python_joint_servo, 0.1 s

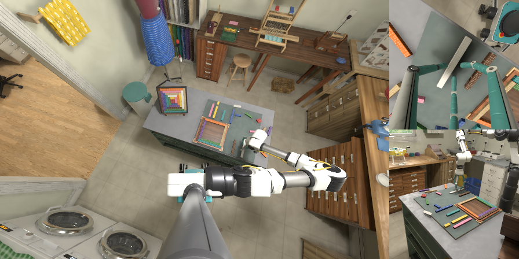R joints 27 94 -72 132 59 -56 -21, 292 -440 50, 0 0 -100, 34 94 0, 39, tips 0 -26 200, 22 12 200, -23 13 200. Torso joints 486. Base. Camera 30 -13 1165, 36 0 -93, -1 -100 -1
arm.servo_j([0.478, 1.635, -1.255, 2.307, 1.024, -0.982, -0.369])
arm.gripper.move(0.039)
arm.move_thumb(0.000, -0.026, 0.200)
arm.move_index(0.022, 0.012, 0.200)
arm.move_middle(-0.023, 0.013, 0.200)
torso.move(0.486)
base.move(0.000, 0.000, 0.000)

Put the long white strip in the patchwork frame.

arm.servo_j([0.475, 1.637, -1.258, 2.306, 1.021, -0.977, -0.369])
arm.move_thumb(0.000, -0.025, 0.200)
arm.move_index(0.023, 0.013, 0.200)
